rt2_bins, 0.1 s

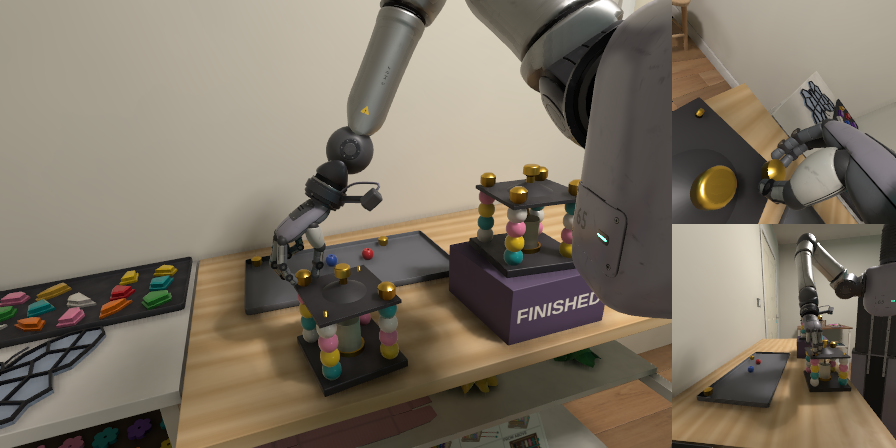R 437 -188 957, -1 0 -100, 87 49 -1, 22, tips 12 21 105, 19 55 105, 5 56 104, -8 36 47. Base. Camera 255 316 1239, 22 -91 -36, -98 -20 -9

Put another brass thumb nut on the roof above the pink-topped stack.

0 127 127 127 128 128 139 165 128 126 128 128 130 128 128 129 128 128 128 129 128 128 128
